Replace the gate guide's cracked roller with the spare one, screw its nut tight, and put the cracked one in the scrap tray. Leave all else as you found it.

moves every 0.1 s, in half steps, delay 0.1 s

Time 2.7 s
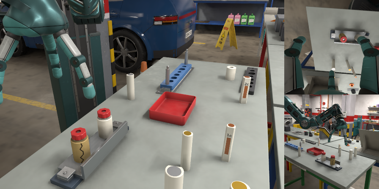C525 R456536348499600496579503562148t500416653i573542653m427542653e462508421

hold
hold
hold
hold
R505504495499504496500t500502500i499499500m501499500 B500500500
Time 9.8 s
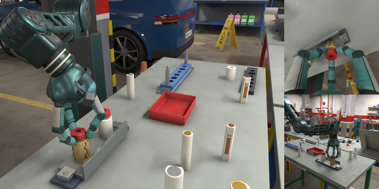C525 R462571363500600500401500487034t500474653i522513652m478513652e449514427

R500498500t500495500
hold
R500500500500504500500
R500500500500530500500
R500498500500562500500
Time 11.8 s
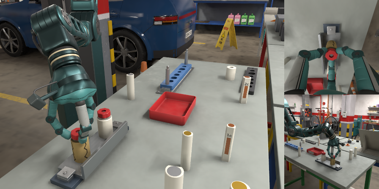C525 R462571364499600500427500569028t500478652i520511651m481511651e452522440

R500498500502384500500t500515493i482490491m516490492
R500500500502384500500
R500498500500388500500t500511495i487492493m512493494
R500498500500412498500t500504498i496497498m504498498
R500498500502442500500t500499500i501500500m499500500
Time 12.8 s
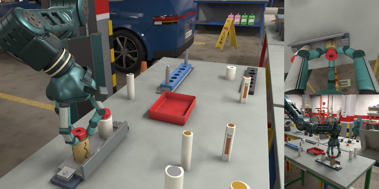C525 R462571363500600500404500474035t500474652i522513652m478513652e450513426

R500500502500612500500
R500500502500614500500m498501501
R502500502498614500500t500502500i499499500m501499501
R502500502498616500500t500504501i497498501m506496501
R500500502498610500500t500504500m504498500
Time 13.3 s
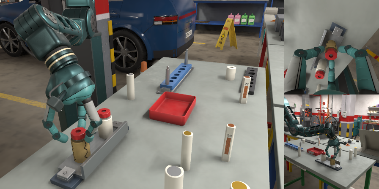C525 R462571364499600500426499568043t500470652i526515652m474515652e452524442

R502498500498586498500t500505500i496498500m505497500
R502500500500558498500t500505500i495497500m504498500
R500500500500530500500t500504499i494497498m506497498
R500500500500504502500t500511495i485491492m516491492
R500502500500462500500t500513494i484491491m518490490
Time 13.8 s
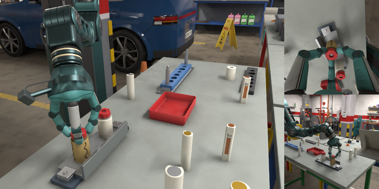C525 R462571364500600500475500597030t500476652i520511652m479512652e455525446

R500500500500424500500t500511495i487492493m515491492
R500498500500400500500
R500498498500388500500t500512495
R500498498500384500500t500514494i484491492m518490491
R500498500500384500500t500516493i481489490m520488489
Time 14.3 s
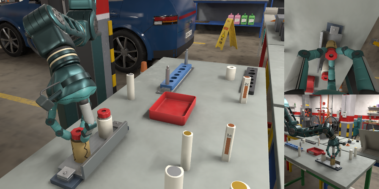C525 R462571364500600500414500552028t500477652i519511651m481511651e451521437

R500498500500384500500t500518491i479488488m522487487
R500498500502388500500t500514494i484491492m517490491
R502498500502414500500t500505499i495497498m506496498
R502498500500444500500t500499500i501500500m499500500
R502498502500470500500t500499500i501501500m499501500
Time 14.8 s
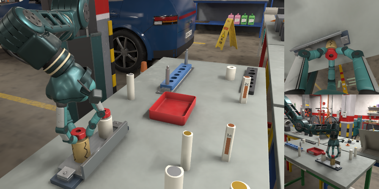C525 R462571363500600500407500464029t500477652i519511651m480511652e450510423

R500500502500494500500t500498500i501501500m499501500
R500500500500536500500t500498500i501501500m499501500
R500502500500578500500t500494500i504502500m495503500
R500500502500602500500i505503500m494503500
R500500502500612500500t500496500i505503500
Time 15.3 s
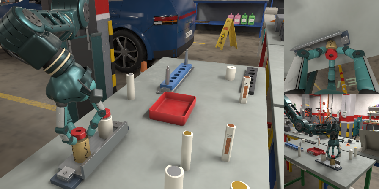C525 R462571363500600500400500491038t500472652i523513652m476514652e450516430

R500500500500616500500
R500500502500616500500t500502501i499499501m502499501
R502500502498614500500t500504500m504498500
R502500500498610500500t500505500i497498500m504498500
R502500500498586500500t500505500i496497500m505497500
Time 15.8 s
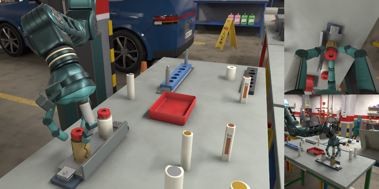C525 R462571364500600500441500581040t500472652i525514653m475514653e453525444

R502500500500558500500t500505500i496497500m505497500
R500500502500530500500i496498500
R500500500500506500500t500503498i496498498m505497497
R498500500500464500500t500508496i490495495m511494494
R498500500502424500500t500510495i489493494m513493493
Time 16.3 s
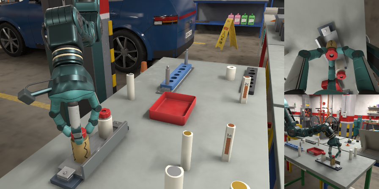C525 R462571364500600500471500596030t500477652i520512652m480512652e455525445

R498500500500398500500t500512495i487492493m515491493
R498498500500386500500t500516493i482489490m519489489
R498498500500382500500t500519491i478487487m523486486
R498498498500382500500t500520490i477486486m524486485
R498498498500384498500t500519491m523486486
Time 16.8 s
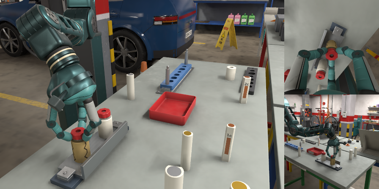C525 R462571364499600500406499533027t500478651i519511651m481511651e450519434

R498498498502388498500t500514494i483490491m518490491
R500496498502412498500t500505498i494496497m506496497
R500496498502440500500t500499500i501500500m499500500
R500498500500468500500t500499500
Rt500499500i501501500m499501500
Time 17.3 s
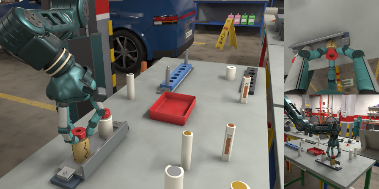C525 R462571364500600500409500459031t500476652i520512651m480512652e450509422

Rt500498500i502501500m499501500
Rt500495500i505503500m495503500
Rt500494500i505503500m494503500
Ri504502501
Rt500497501
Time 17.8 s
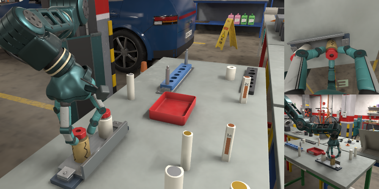C525 R462571364500600500410500456042t500470652i525515651m475515652e450509422

R500498500500524500500i501501501
R500498500500562500500
R500500502500592500500m499500501
R500500502500608500500
R500498502500614500500
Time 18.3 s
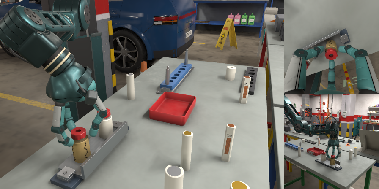C525 R462570363500600500400500503046t500468653i527516653m473516652e450517432

R500500502500614500500t500501500i499500500m501500500
R502500502500614500500t500506500i496497500m505497500
R502500500498616500500
R502500500498598500500t500506500i495497500m505497500
R502500500498568498500t500505500i495497500m505497500
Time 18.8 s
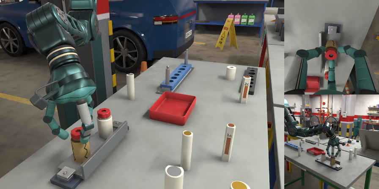C525 R462570363499600500452500588037t500474653i524514653m476514653e454525444

R502500500500540500500t500505498i495497498m506497498
R500500500500518500500t500511495i487492493m514492493
R498500502500480500500t500512495i486492493m514492493
R498500502500438500500t500510496i488493494m512493494
R498498502500406502500t500511496i487492494m513492494
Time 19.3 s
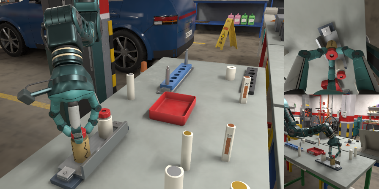C525 R462570363500600500464500593028t500477652i519511651m481511652e454525444

R498498502500390500500t500513494i485491492m515491492
R498498500502384500500t500515493i483490491m517490491
R498498500502382500500i482489490
R498498500500382498500
R498498498500382498500t500514494i483490491
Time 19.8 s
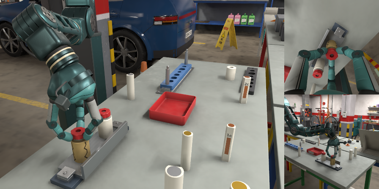C525 R462570364499600500402499522027t500478651i519511651m481511651e450517432

R498498498502400498500t500507497i492495496m508495496
R498498498502428500500t500499500i500500501m500500501
R500498498502458500500i501500500m499500500
R500498500500480500500t500499500i501501500m499501500
R500500500500518498500t500499499i502501499m499501499
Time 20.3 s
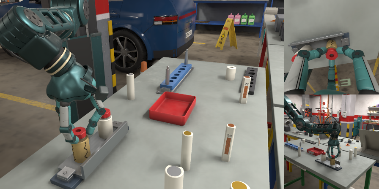C525 R462570364500600500410500457031t500476652i521512652m479512652e450509422

R500500500500562500500t500497500i503502500m498501500
R500500500500592500500t500493500i505503500m494503500
R500498502500608500500t500493501i505503501
R500500502500614498500t500496501
R500500502500614498500i501501501m499500501
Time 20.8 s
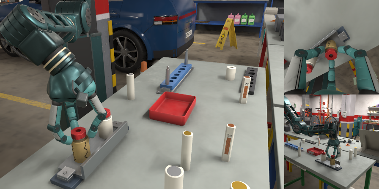C525 R462570363499600500403499524044t500468652i526515652m474515652e450519435

R502500502500614500500t500505500i496498500m503498500
R502500502500616500500t500506500m504498500
R502500500498598500500t500506500i496497500m504497500
R502500500498570500500t500505500i496498500m504498500
R502500500500540500500t500504500i496498500m504498500
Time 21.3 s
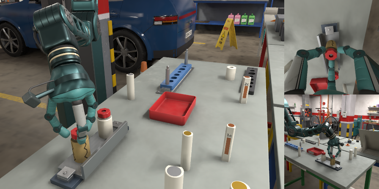C525 R462570363500600500464500593035t500474653i523513652m477513652e455525445

R500502502500516500500t500508497i490494496m510494496
R498500502500480500500t500515493i482489490m518490490
R498500502500438502500t500515493
R500500502502406502500t500514494i484491492m515491492
R498498502502390500500t500514494i484491492m516490492
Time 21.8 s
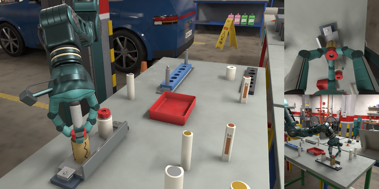C525 R462570363499600500449500586028t500478652i519511651m481511651e453524443

R498498502500384498500
R498498500500382498500
R498498500500382500500
R498498500502382500500t500513494i485491492m515491492
R498498500502400498500t500506498i493496497m507496497
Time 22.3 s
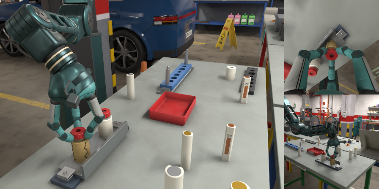C525 R462570363499600499400499501028t500478652i519511651m481511651e450514428

R498498500502428498500t500499500i500500501m500500501
R498498500502458500500i501500500m499500500
R498498500500480500500t500499500i501501500m499501500
R500500502500518500500t500499499i502501499m498501499
R500500500500562500500t500497500i503502500m497502500
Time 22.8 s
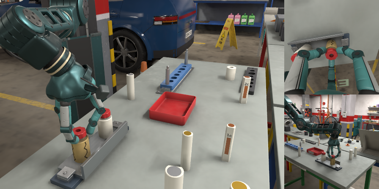C525 R462570363500600499410500457032t500475652i521512652m479512652e450510423

R500500502500594500500t500494500i506503500m495503500
R500500502500608500500
R500500502500612498500m496502500
R502500502500614498500t500501500i501500501m499500501
R502500502500614500500t500505500i497498501m503498501
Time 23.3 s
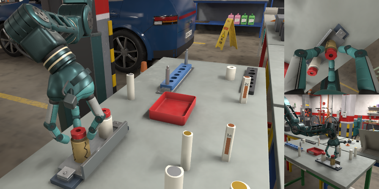C525 R461570363500600500410500543045t500469652i526515652m474515652e451521438

R502500500498614500500
R502500500498598500500t500505500i495497500m505497500
R502500502498570500500t500505500i495497500m505497500
R500500500500540500500t500504499i494496498m506496498
R500500500500516500500t500513494i483490491m517490491
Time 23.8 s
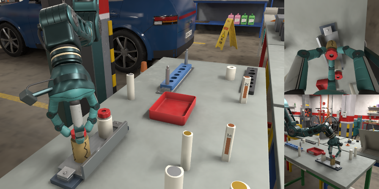C525 R462570364500600499471500596032t500476652i521512653m479512653e455525445

R500500500500480500500t500513494i483490491
R500500500500438500500t500508496i488493494m512493494
R500498502502406500500t500509497i487493494m513492494
R500498502500392500500t500510496i486492493m514492493
R500498500500386500500t500513494i483490491m517490491
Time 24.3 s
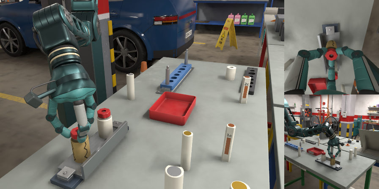C525 R462570363500600500433500574028t500477651i519511652m481511652e452523441

R500498502500384500500t500515494i481489490m519489490
R500498502500384500500t500516493i479488488m521488488
R498498502502384500500t500515493i481489489m520488489
R498498502502402500500t500507497i490494496m510494496
R498498502500430500500t500499500i500500501m500500501
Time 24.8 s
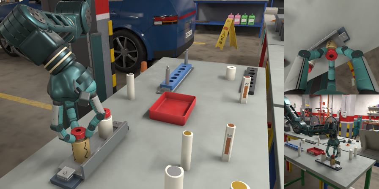C525 R462570363500600500402500480027t500478651i519511652m481511652e450512425

R500498502500460500500t500499500i501500500m499500500
Rt500498500i501501500m499501500
Rt500498500i501501499m498501499
Rt500497499i502501499m497502499
Rt500494500i506503499m494503500
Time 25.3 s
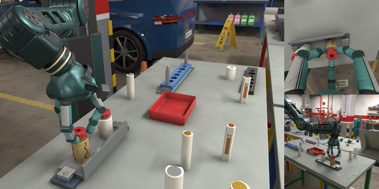C525 R462570364500600500410500456034t500475652i522513652m479512652e450509422

Rt500495501i506503500
hold
R498500500500524500500t500498501
R498500500500562500500
R500500500500592500500m499501500
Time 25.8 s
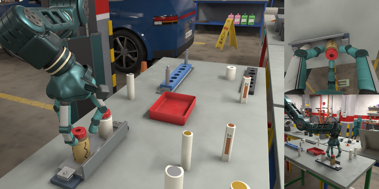C525 R462570364500600500405500468046t500469652i528516652m474515652e450512425

R500500502500606500500
R500500502500612500500
R500500502498614500500t500501500
R502500502498616500500t500505500i496498501m505497501
R502500502500616500500i492495501m508495501
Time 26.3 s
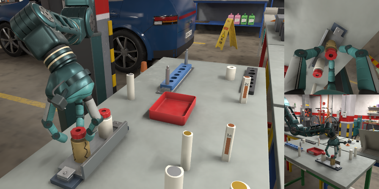C525 R462570364499600500421499561046t500469653i528516652m473516652e452523441

R502500500500598498500t500505500i495497500m504498500
R502500500498568500500t500505500i495497500m505497500
R502500500498540500500t500505499i495497498m506496498
Rt500512495i485491493m516491492
R500500500500480500500t500516493i480488489m521488489
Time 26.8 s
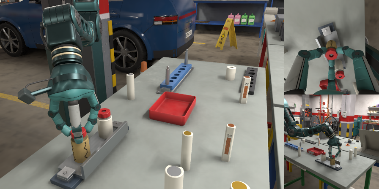C525 R462570364500600500475500597030t500477652i521512652m480512653e455525446

R500500500502438502500t500513494i483490491m517490491
R500498500502406500500t500512495i484491492m516491492
R500498500500390500500t500511495i485491492m515491492
R500498500500386498500i486491493m515492493
R500498500500384500500
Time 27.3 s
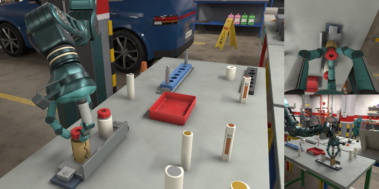C525 R462570364499600500419499558028t500477652i519511652m481511652e451521438

R500498500500384500500
R500498500500386500500i486492493m514492493
R500498500502404498500t500505498i493496497m507496497
R500498502502430500500t500499500i499500500m501500500
R500498502500460500500t500499500i501500500m499500500
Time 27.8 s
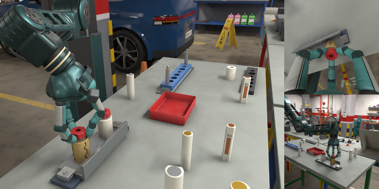C525 R462570363500600500405500468029t500477652i520511652m481511652e450510423

R500498502500482500500t500498500i501501500m499501500
R500500500500520500500t500498500i501501500m498501500
R500500500500562502500t500497500i502501500m497502500
R500500500500594500500t500495500i505503500m494504500
R500500502500608500500t500495500
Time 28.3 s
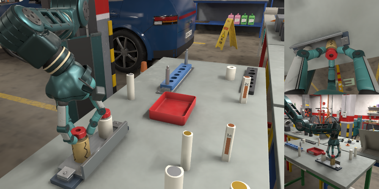C525 R462570363499600500401499483036t500473652i523513653m478513652e450514428

R500500502498614500500
R500500502498616500500t500499501i499500500m501500500
R502500502500616500500t500504501i495497500m504497500
R502500502500616500500
R502500500498596500500t500506500i495497500m504497500
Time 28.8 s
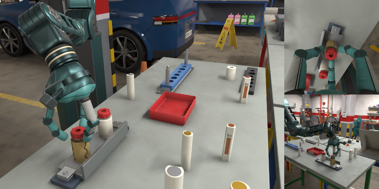C525 R462570364500600501436499576040t500471653i524514653m476514653e453524443

R502500500498568498500t500502499i499499499m501499499
R500500500500540500500t500510496i489493495m511493495
R500500500500518500500t500518492i478488488m522488488
R500500500500480500500t500525488i470483481m530483481
R500498500500438500500t500524488i471483481m530483481
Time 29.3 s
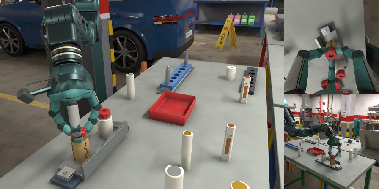C525 R462570364500600500474500597027t500477651i518511651m481511651e455525445

R500498500500406500500t500523488i473484482m527484482
R500498500500392500500t500521490i475486485m525486485
R500498500500386500500t500520490i477486486m523487486
R500498500500384500500t500519491i478487487m522487487
R500498500500384500500t500518492m521488488
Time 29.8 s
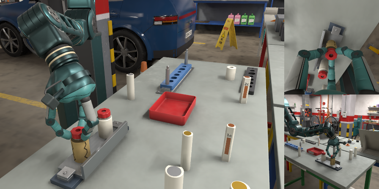C525 R462570364499600500409500541027t500477651i518510651m481511651e450519435

R502500500500384500500t500517492i480488488m520488489
R502498500502402500500t500508497i490494496m510494496
R502498502502430500500t500499500i499500500m501500500
R502500502500460500500i501500500m499500500
R500500502500482500500t500499499i501501499m499501499
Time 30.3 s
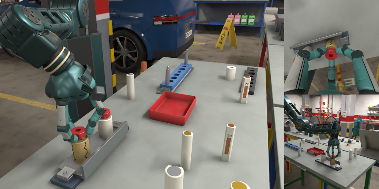C525 R462570363500600500408500460030t500476652i519511652m480511652e450509422

R500500502500520500500t500498499i501501499m499501499
R500500500500562500500t500497500i502501500m498501500
R500500500500594500500t500494501i506503501m494503501
R500500500500610500500m494504501
R500500502500614500500
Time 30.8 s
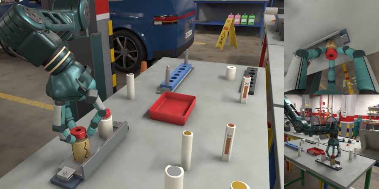C525 R462570363500600500400500503040t500471652i524514652m476514652e450517431

R500500502500616500500i500500501m499500500
R502500502498614500500t500504500i496498500m503498500
R502500502498614500500
R502500500498598500500t500504500i495497499m503498500
R502500500500570500500t500504501i496498500m503498501
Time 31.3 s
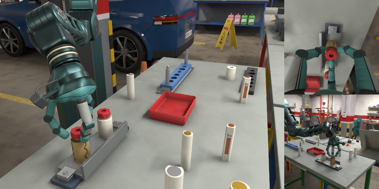C525 R462570364500600500452500587038t500473652i523513652m476514652e454525444

R500500500500540500500t500504500m503498500
Rm504498500
R500500500500480500500t500504499i494497498m505497498
R500500502500438500500t500508497i489494495m510494496
R498500500500406500500t500510496i486492493m513493494
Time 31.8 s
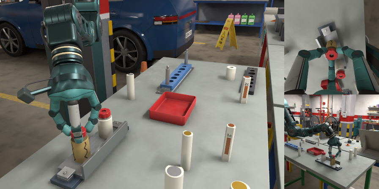C525 R462570364500600500464500593030t500477652i520511652m479512652e454525444

R500500500500392500500i488493494m511493495
R500500500500386500500t500510496i488493494
R500498500502384500500i487492493m512493494
R500498500502384500500t500511495i486492493m513493494
R500498500500384500500t500510495i487492493m512493494
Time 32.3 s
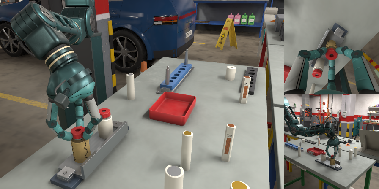C525 R462570364499600500402499521028t500477652i519511652m480511652e450517431

R500498500500402498500t500505498i494496497m506497497
R500498500500430498500t500500501i500500501m500500501
R500498500500460500500t500499500i501501500m499500500
Rt500498500i501501500m499501500
Rt500498499i502501499m498501499
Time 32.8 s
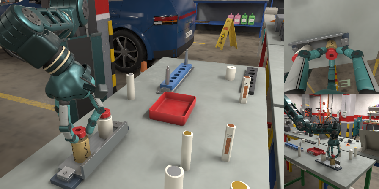C525 R462570363500600499410500457032t500476652i521512653m479512652e450509422

Rt500497500i502501500m497502500
Rt500494500i506504500m495503500
hold
Rm497502500
R500500500500506500500
